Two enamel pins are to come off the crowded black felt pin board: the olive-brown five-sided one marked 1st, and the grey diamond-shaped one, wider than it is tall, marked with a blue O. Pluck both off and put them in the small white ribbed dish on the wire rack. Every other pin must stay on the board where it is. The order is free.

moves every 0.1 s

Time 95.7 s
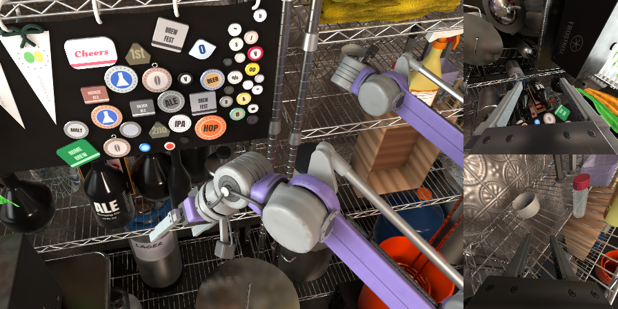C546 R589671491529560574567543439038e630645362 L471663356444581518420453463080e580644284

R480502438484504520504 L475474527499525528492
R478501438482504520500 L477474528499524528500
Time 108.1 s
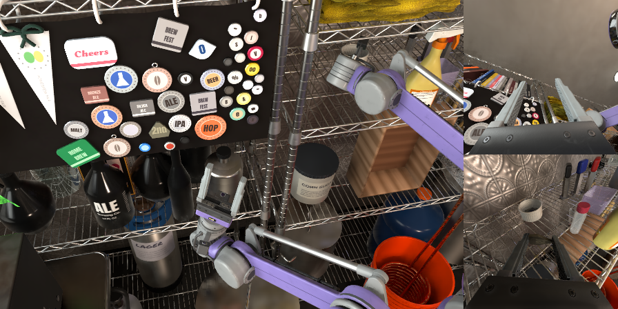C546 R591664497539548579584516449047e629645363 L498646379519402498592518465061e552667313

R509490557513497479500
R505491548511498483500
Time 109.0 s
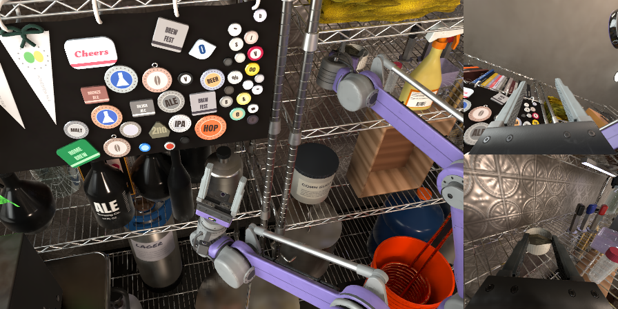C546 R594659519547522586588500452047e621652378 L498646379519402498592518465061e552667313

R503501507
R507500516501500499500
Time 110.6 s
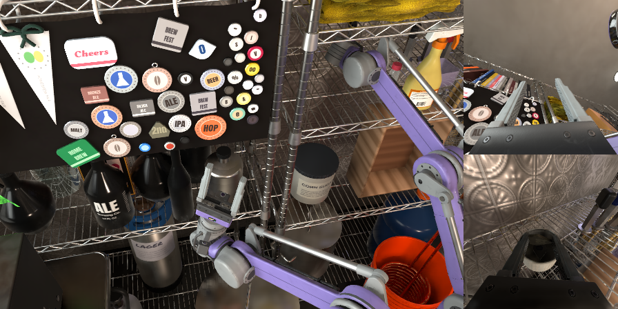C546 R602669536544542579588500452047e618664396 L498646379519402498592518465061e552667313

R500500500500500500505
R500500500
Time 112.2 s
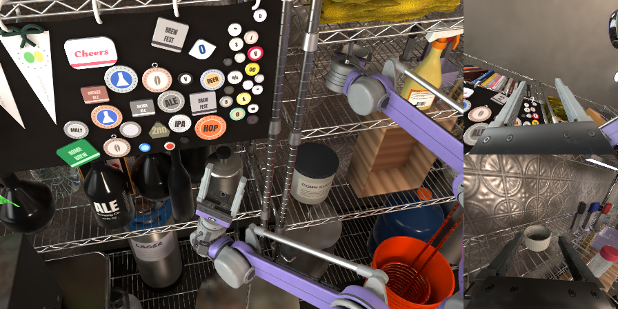C546 R594659513539524589591502459076e626648370 L498646379519402498592518465061e552667313

R473502462501503499500
R473501472500505498500
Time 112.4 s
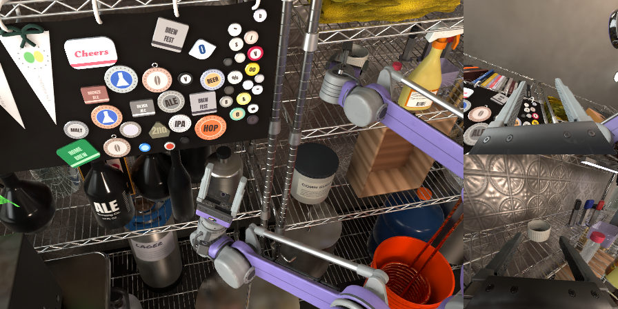C546 R588660504541523588591502458080e626646366 L498646379519402498592518465061e552667313

R478501482500506498500
R485500489500505498500
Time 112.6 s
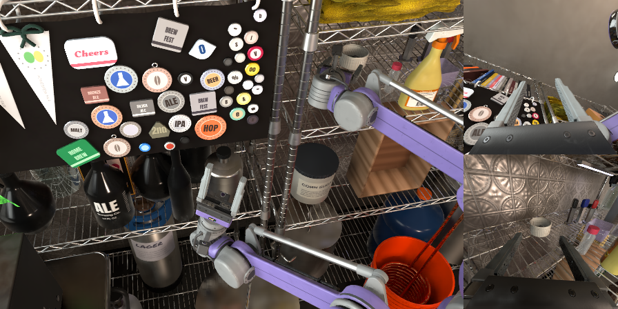C546 R584660499545523587589501454080e624647367 L498646379519402498592518465061e552667313

R500500500500500500500
hold
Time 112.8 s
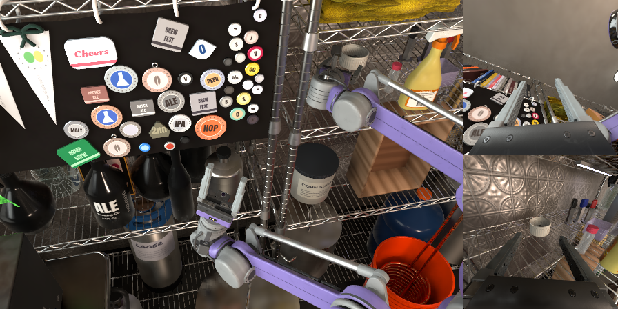C546 R584660500545523587589501454080e624647367 L498646379519402498592518465061e552667313

hold
hold
hold
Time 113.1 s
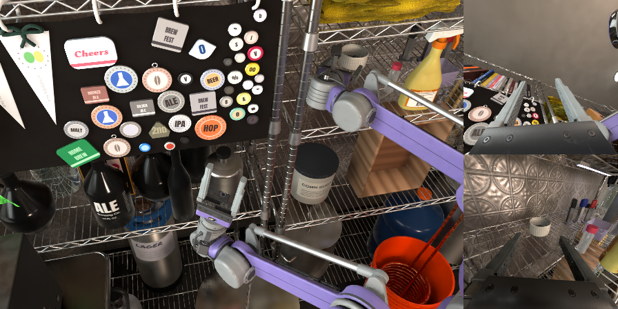C546 R584660499545523587589501454080e624647367 L498646379519402498592518465061e552667313

R500500501
R503497503
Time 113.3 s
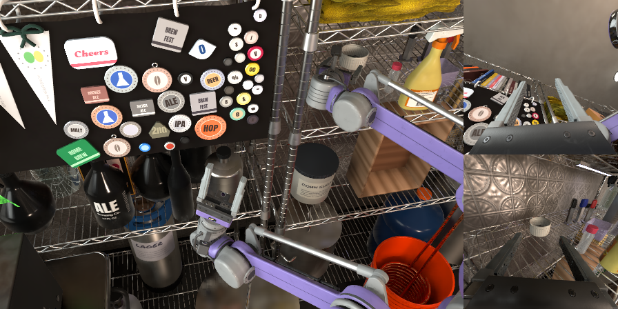C546 R584660500545523587589501454080e624647367 L498646379519402498592518465061e552667313

R508493506
R514489509
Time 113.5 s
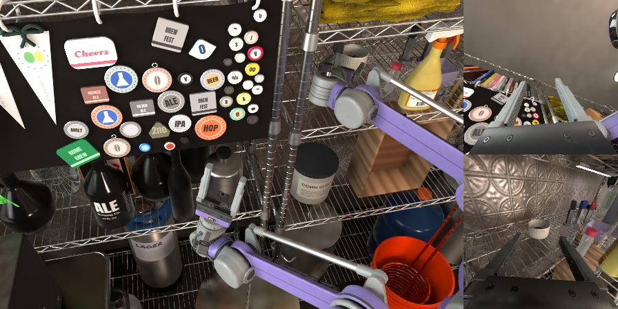C546 R586658501545523587589501454080e624647367 L498646379519402498592518465061e552667313

R517487511
R518486511
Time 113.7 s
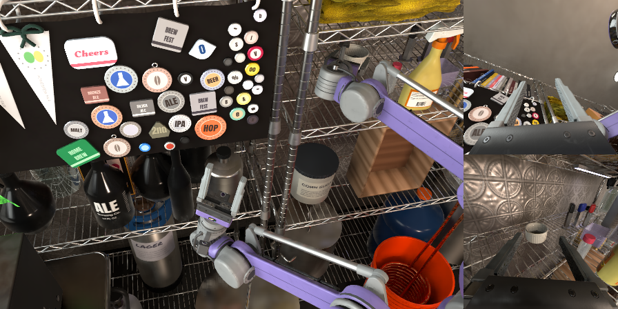C546 R590655504545523587589501454080e625647367 L498646379519402498592518465061e552667313

R516487510
R513489508
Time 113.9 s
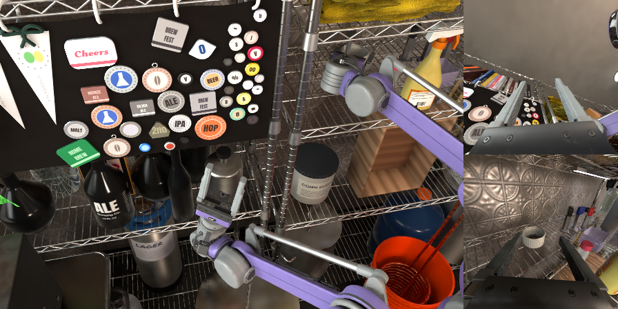C546 R593652506545523587589501454080e626647368 L498646379519402498592518465061e552667313

R508493506
R504497503
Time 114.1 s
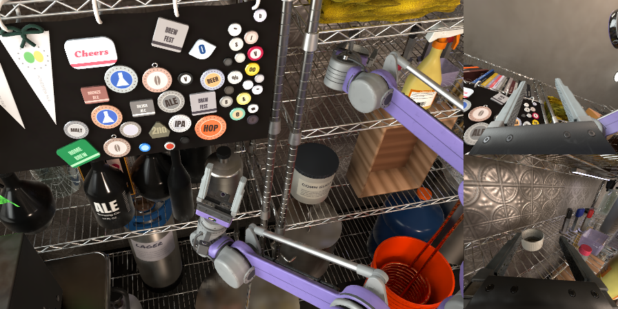C546 R595651507545523586589501454080e626647368 L498646379519402498592518465061e552667313

R501499501
hold
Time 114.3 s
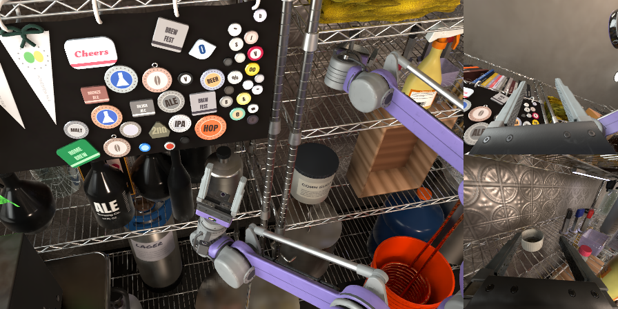C546 R595651507545523587589501454080e626647368 L498646379519402498592518465061e552667313

hold
hold
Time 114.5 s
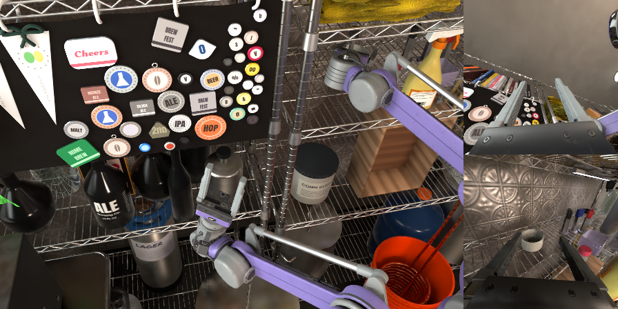C546 R595651507545523587589501454080e626647368 L498646379519402498592518465061e552667313

hold
hold
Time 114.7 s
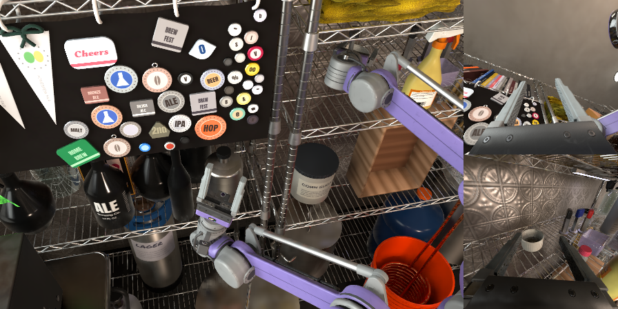C546 R595651507545523587589501454080e626647368 L498646379519402498592518465061e552667313

hold
hold
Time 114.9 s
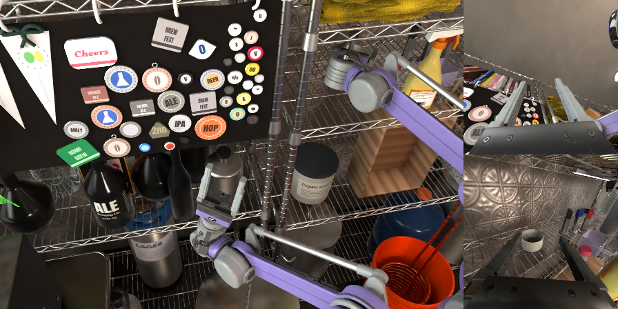C546 R595651507545523587589501454080e626647368 L498646379519402498592518465061e552667313

done
